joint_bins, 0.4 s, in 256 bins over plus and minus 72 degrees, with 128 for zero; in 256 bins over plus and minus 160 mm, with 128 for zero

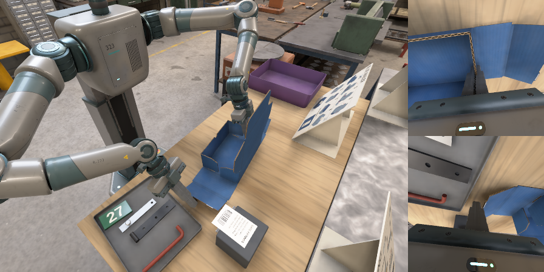R joints 78 55 -100 120 39 -60 78, 640 -257 33, 58 11 -81, -8 99 8, 0. L joints 100 28 -125 105 69 -57 90, 662 155 24, 33 2 -94, -7 100 0, 2. Torso joints 724. Base. Camera 866 -519 694, -40 59 -70, 83 55 -1

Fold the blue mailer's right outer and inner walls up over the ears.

128 128 128 128 128 128 128 0 128 128 128 128 128 128 128 0 128 128 128 128
